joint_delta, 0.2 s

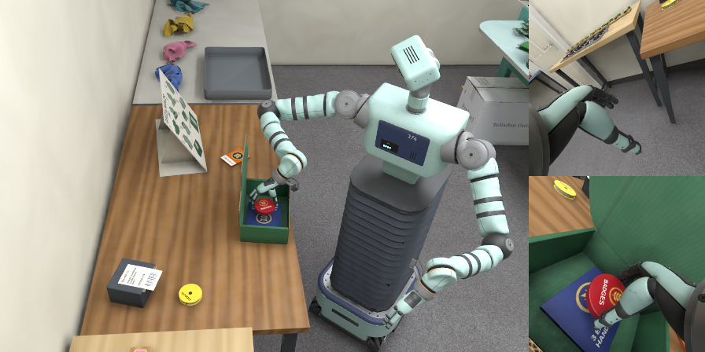R joints 44 72 -48 124 76 -117 149, 462 -326 70, 5 5 -100, 65 -76 0, 69, tips 12 -3 105, 18 79 106, 4 78 105. L joints 37 43 -18 91 72 -78 41, 581 250 40, -4 -21 -98, -98 18 0, 75, tips 13 4 105, 18 -83 105, 3 -83 105. Torso joints 226. Base. Camera 1529 383 1292, -63 -43 -65, -59 81 4

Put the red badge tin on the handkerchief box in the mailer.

R476481487483447528490485t501514502i499489500m500497500 L500500500500500500500499t500500500i500500500m500500500 B500500500
